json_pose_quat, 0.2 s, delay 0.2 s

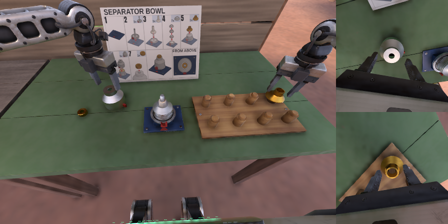R 483 -459 70, 0 0 -100, -50 -87 0, 60. L 512 204 104, 0 0 -100, -40 -92 0, 76. Base. Head -3 52. Camera 115 -3 424, 62 -3 -78, -4 -100 0
{"right": {"position": [0.483, -0.459, 0.070], "rotation": [0.001, 0.966, -0.257, 0.002], "gripper": 0.060}, "left": {"position": [0.512, 0.204, 0.104], "rotation": [0.002, 0.979, -0.206, -0.001], "gripper": 0.076}, "base": [0.000, 0.000, 0.000], "head": [-0.045, 0.902]}

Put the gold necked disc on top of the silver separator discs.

{"right": {"rotation": [0.000, 0.966, -0.257, 0.001], "gripper": 0.023}, "head": [-0.044, 0.900]}
